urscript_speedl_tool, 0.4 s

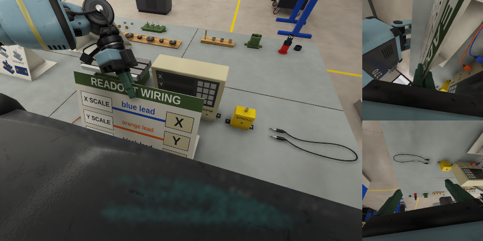R 484 170 107, -2 84 54, -100 0 -4, 110. L -143 319 336, 34 76 -55, 27 48 83, 3. Base. Head 18 54. Camera 573, 0 80 59, 100 0 0

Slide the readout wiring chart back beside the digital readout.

speedl(in_tool([0.000, 0.000, 0.000, 0.00, 0.00, 0.00]), a=5) # right
rq_move(0) # right
speedl(in_tool([-0.007, 0.078, -0.027, 0.00, 0.00, 0.00]), a=5) # left
rq_move(255) # left
set_base([0.000, 0.000, 0.000])
set_head([0.00, 0.00])
